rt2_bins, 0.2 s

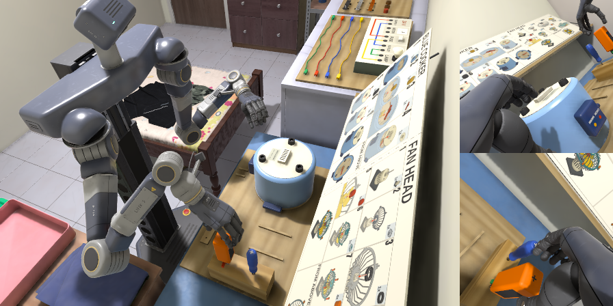R 478 -240 254, 3 -12 -99, 100 6 2, 64, tips 15 7 125, 21 86 126, 4 86 125, -13 86 122, -28 89 109. L 363 263 187, 50 -50 -70, -50 50 -71, 83, tips 15 3 124, 21 -96 125, 4 -96 125, -12 -97 122, -27 -96 107. Base. Camera 758 -603 1003, -37 60 -71, 90 42 -10

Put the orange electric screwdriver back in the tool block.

0 120 130 139 134 120 135 85 128 128 128 128 128 128 128 128 128 128 128 128 128 128 128 128 128 128 128 128 128 34 128 128 128 128 128 128 128 128 128 128 128 128 128 128 128 128 128 128
